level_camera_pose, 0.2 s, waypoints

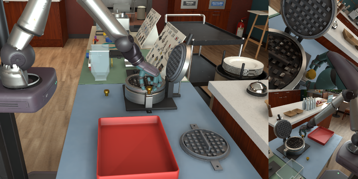R 77 470 992, -1 100 1, 100 1 5, 33, tips 15 23 125, 23 71 125, 6 71 126, -10 40 66, -21 39 60. Base. Camera 581, 1 44 90, 100 -2 0
R519617498499600501600501505033t500500500i500500500m500500500r500500500l500500500 B500500500

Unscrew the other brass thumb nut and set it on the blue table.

R520617498500600500592500460033m500501500
